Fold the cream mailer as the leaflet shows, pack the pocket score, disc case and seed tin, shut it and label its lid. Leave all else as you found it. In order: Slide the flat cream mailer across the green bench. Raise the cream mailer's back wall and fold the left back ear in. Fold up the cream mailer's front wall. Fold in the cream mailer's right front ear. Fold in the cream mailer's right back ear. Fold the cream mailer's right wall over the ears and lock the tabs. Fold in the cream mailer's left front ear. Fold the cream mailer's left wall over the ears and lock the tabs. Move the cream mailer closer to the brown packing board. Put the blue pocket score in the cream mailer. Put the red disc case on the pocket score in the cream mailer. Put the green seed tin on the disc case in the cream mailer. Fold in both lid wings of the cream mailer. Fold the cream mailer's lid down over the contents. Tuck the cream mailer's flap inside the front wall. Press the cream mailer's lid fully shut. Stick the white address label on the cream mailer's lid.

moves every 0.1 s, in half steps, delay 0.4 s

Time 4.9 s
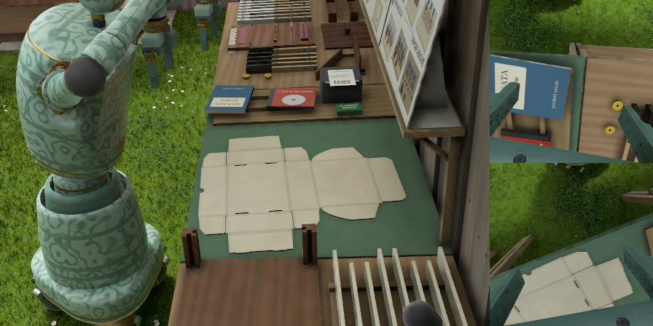C530 R434675672501600500521499598110e400647613 L458691767499600500521500598110e445648837

hold
B500498501
B500491502
R498500499 L498498499 B500482504
B500473507
B500465509
R498498499 B501457511
B501451512
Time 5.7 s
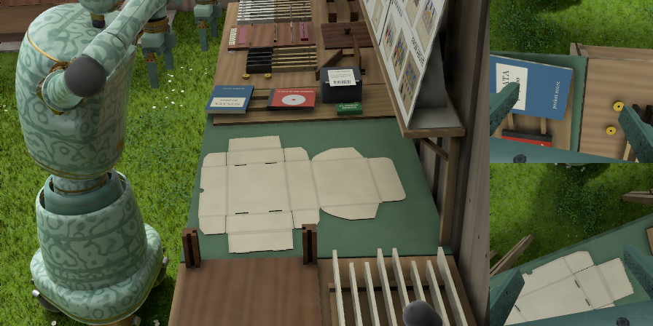C530 R434675671501600500520500598110e400647612 L458691766499600500520500598110e445648836

B501445513
B501441514
B501438516
B501435516
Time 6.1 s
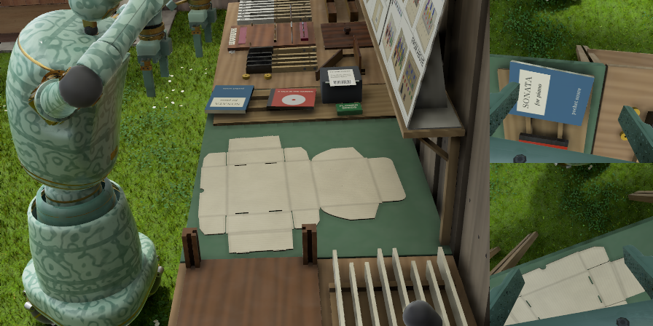C530 R433675657501600500518500598110e401647599 L454691753499600500518500598110e439648825

B501434516
B501435516
B501437516
B501441515
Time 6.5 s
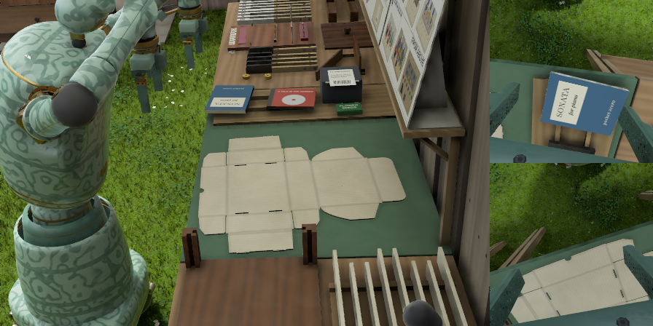C530 R432675635501600500513499599110e402647577 L448691732499600500513500599110e431648804

B501445514
B501450512
B501456510
L499500502 B500463509
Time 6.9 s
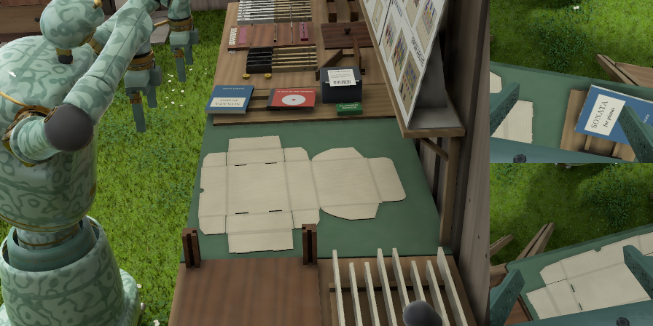C530 R431675612501600501508499600110e405647552 L444690709499600500508500600110e423648780

B500471507
B500480505
B500489503
hold
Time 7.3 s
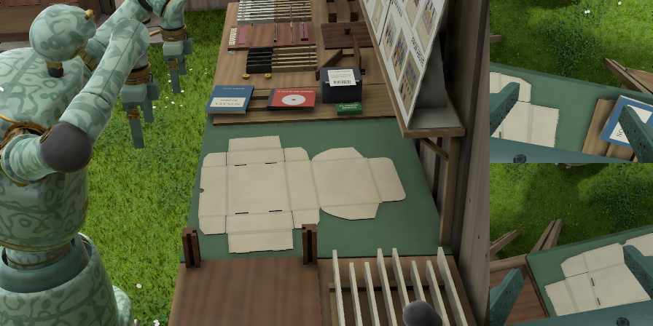C530 R432675594500600501505499600110e408647533 L441690692499600500505500600110e417648761

hold
hold
hold
hold
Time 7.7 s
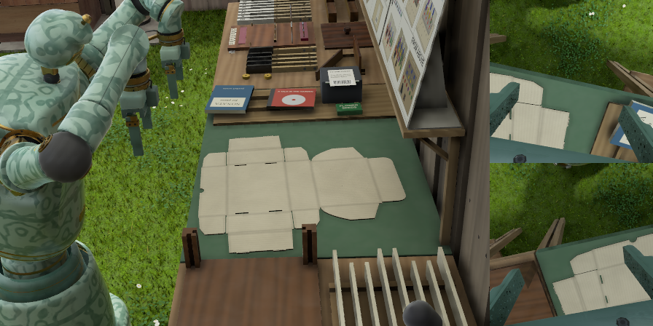C530 R433675588500600501503499600110e410647525 L440691686499600500504500600110e415648753

hold
hold
R497492501 L497492501
R496480500e490480502 L496480500e488472498
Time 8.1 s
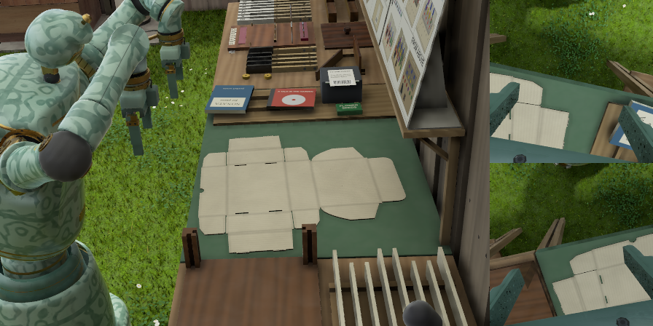C530 R433675588500600501503499600110e410647525 L440691686499600500504500600110e415648753

R496468500e483464502 L496468500e481454497
R494458499499500497500e480454503 L496456500499500497500e480448496
R496452500e479450505 L496450500e480446494
R499450502e481448506 L499450502e481446492
R497452501e481448506 L500452500e483448493
R498456499e482452504 L498456499e486450493
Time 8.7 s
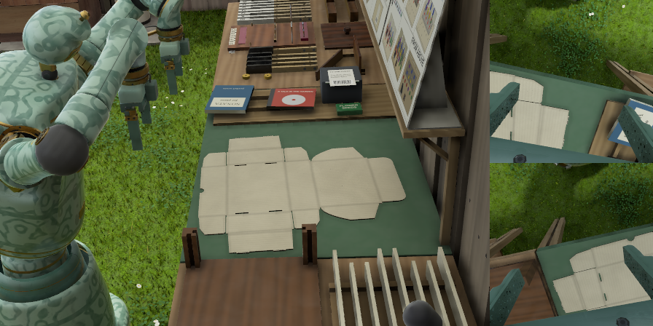C530 R432671588501600501504499600110e408642525 L440686686499600500504500600110e412643753

R498458499e484454505 L498458499e488452493
R500458500e484454505 L499458502e488454493
R500458500e486454506 L499456502e488454493
R500456500e486454506 L500456500e488454493
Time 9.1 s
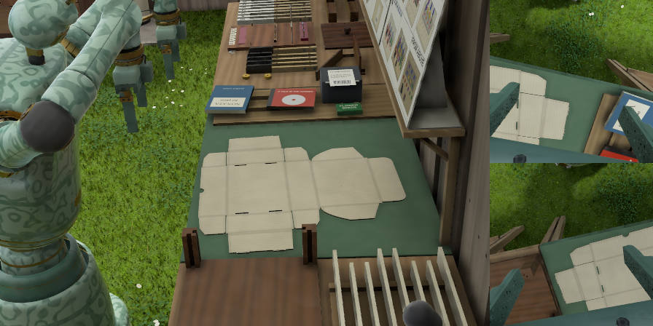C530 R432660589501600500504500600110e403631526 L439676686500600500503500600110e408631751

R500460500e486456504 L498462499e489456494
R498460499e486456504 L500460500e489456494
R500460500e486456504 L500458500e489454494
R500460500e488456505 L500460500e490454493
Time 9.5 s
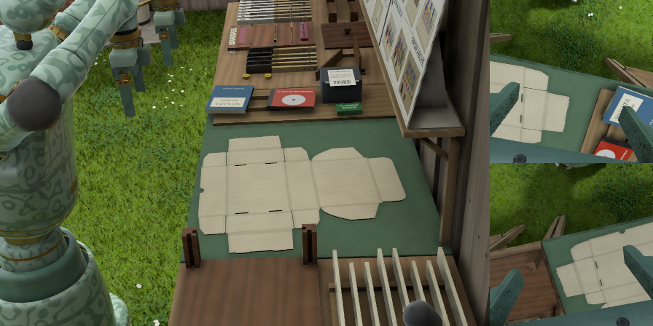C530 R432651588501600500503500600110e400621527 L439666686500600500503500600110e405621750

R500460500e488456505 L500460500e490456493
R500462500e488456505 L500462500e492458494
R502464501502500501500e490456506 L500464500500500500500e492458494
R502470501e491460504 L500470500e494460494
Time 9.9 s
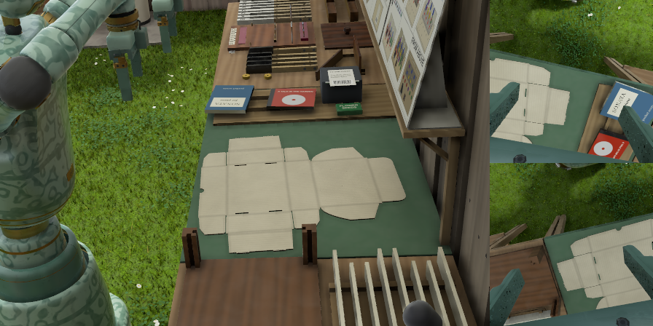C530 R432642588501600500504500600110e397611529 L439657686500600500503500600110e403611749

R500480500499500502500e495472502 L502480501e496470495
R501492498e499486502 L502492501502500501500e499484497
hold
L500500500500500500500
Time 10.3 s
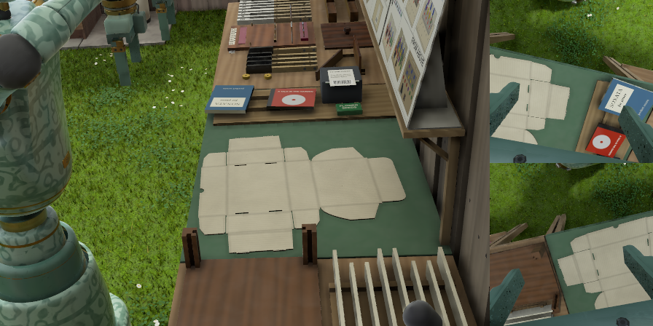C530 R432634588501600501504499600110e395601530 L440649686500600500503500600110e401601747

hold
hold
hold
R499500502
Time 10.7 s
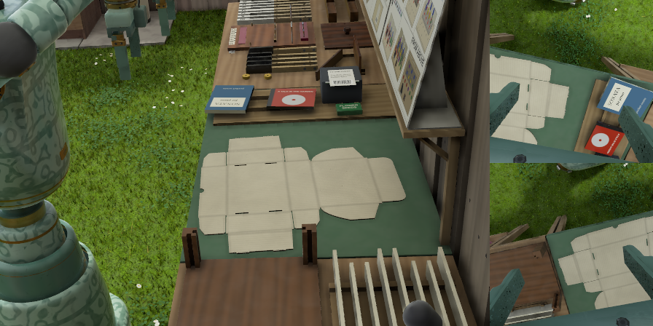C530 R433632588500600500504500600110e394597530 L440647686499600500503500600110e400597747

R502502505503498499500
R502504510507496499500
R504506514509494500500e501504498
R506510519511492501500e502502501
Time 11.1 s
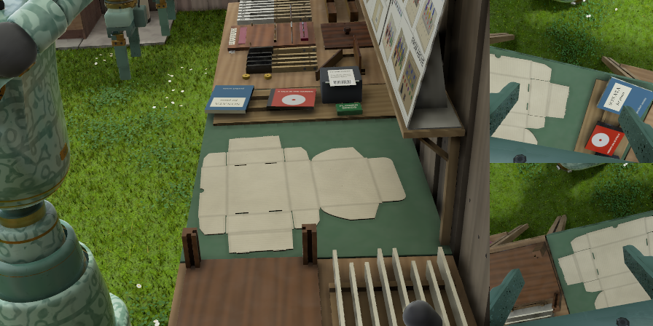C530 R432631588500600500504500600110e394597530 L440647686499600500503500600110e400598747

R507512526515490501500e504508497
R507514533521490500500e506512497
R509514539523490499500e506514497
R508514545527490501500e510516498
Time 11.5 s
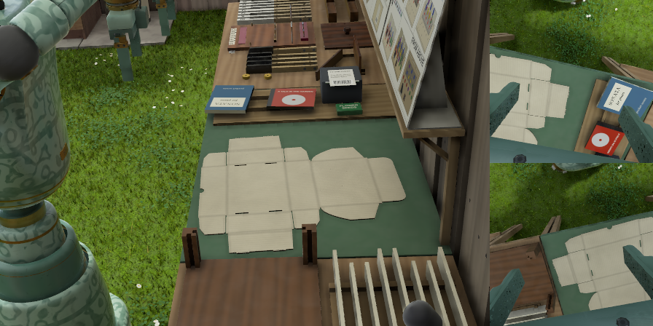C530 R433633590500600504501496600110e395598530 L440647686499600500503500600110e400598747

R509512552531490501500e509518496
R510508557536492501500e508520493
R509506564542494502500e508522493
R511498569546498502500e508524493
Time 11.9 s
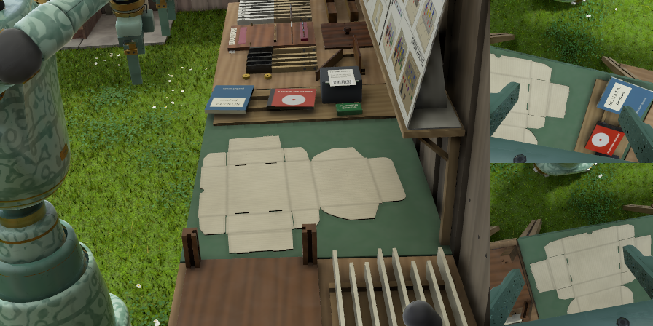C530 R435636597499598518493482598110e396600530 L440647686499600500503500600110e400598747

R515490571548502503500e508526493
R519482571552508505500e510528494
R524474569556514505500e507532490
R532466564560518507500e507534490
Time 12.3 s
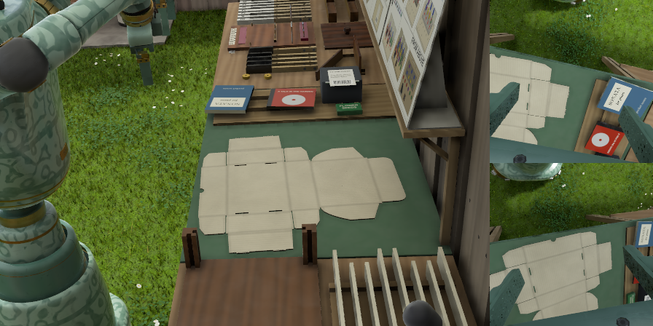C530 R438638611496588547487453587110e399606529 L440647686499600500503500600110e400598747

R544460555561526509500e506530492
R557456542559532513500e505530491
R569456527558538515500e508538493
R583462510556546518500e506540489
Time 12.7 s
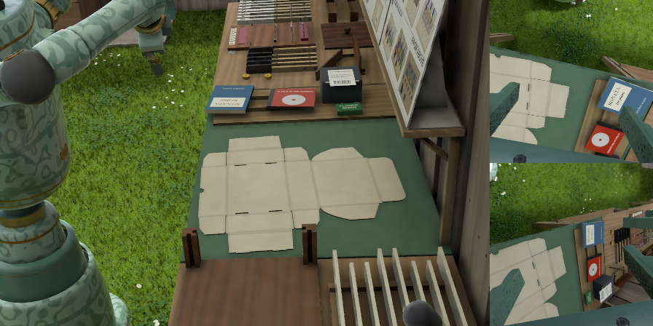C530 R442635625497568573493427568110e400610528 L440647686499600500503500600110e400598747

R596470490554552522500e503536490
R604486469550558524500e504536493
R610508450543564530500
R612530430539566534500 L500498500
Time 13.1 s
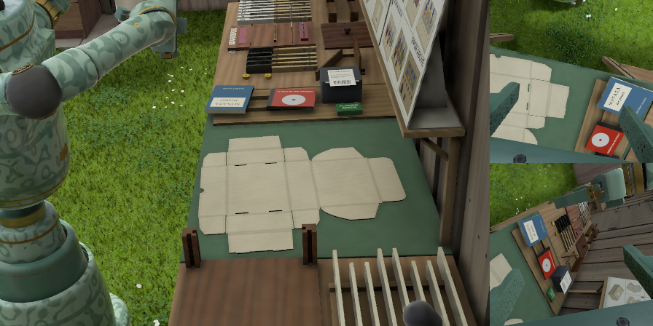C530 R454626634511531594512405530110e402617527 L440647686499600500503500600110e400598747

R604548415538568540500e501538494
R594566403544570555500e499540493
R580582400559570572500e504540500
R558590406575568580500e505536503
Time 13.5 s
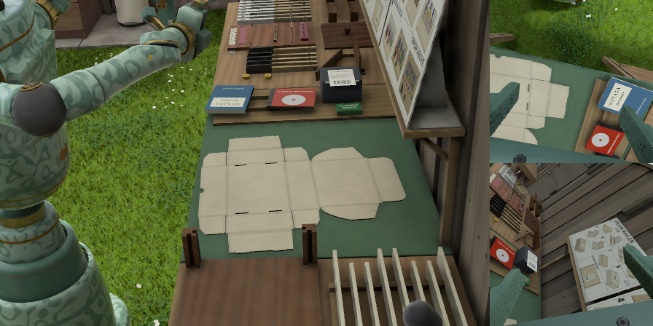C530 R476623629548503588534407485110e403624525 L440647686499600500503500600110e400598747

R536590419581564579500e504532502
R518588432580560572500e504528505
R504586441576558565500e504528505
R494584447573558559500e503526504
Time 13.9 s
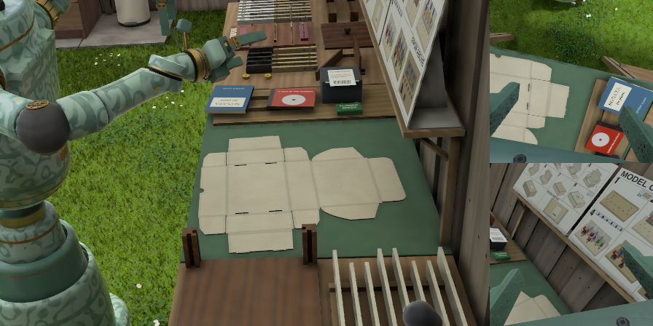C530 R497637609583506555547439436110e403633524 L440647686499600500503500600110e400598747

R484584453568558556500
R477578458562558551500
R471570464555556545500
R468562470549554540500
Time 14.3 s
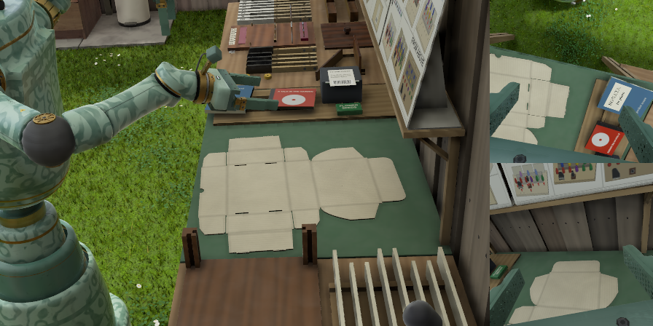C530 R502656593592531526523512403110e404639525 L440647686499600500503500600110e400598747

R467556473544552537500e501520503
R465550477539550534500e499520502
R465546481535546532500e499516502
R467538485531542528500e499512502
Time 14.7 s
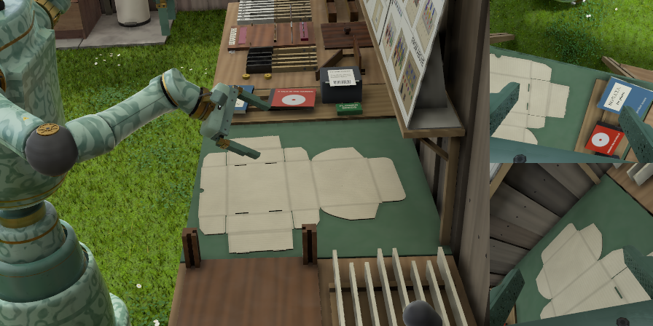C530 R497675583580559508465557426110e404645525 L440647686499600500503500600110e400598747

R468534488524538524500e499510502
R470528489520534522500e499510502
R472522492517530518500e499510502
R476518494513524514500e501508503
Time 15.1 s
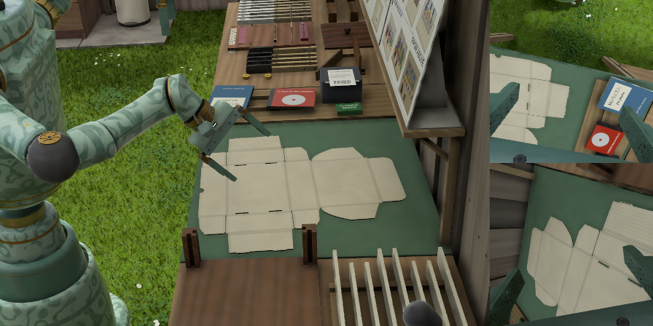C530 R490685579566575502433561459110e404648525 L440647686499600500503500600110e400598747

R482514495510520512500
R487510495506514510500
R490506497505510507500
R494502499
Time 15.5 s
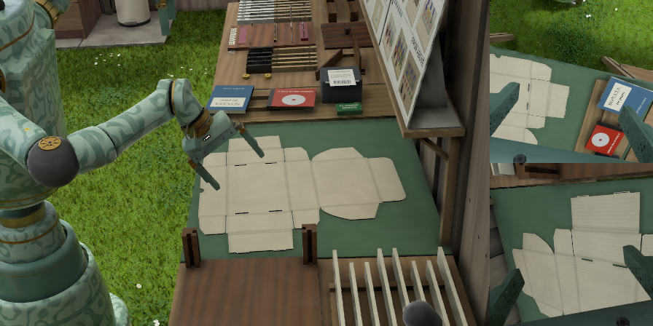C530 R484692577554584500416553488110e403650526 L440647686499600500503500600110e400598747

hold
hold
hold
hold
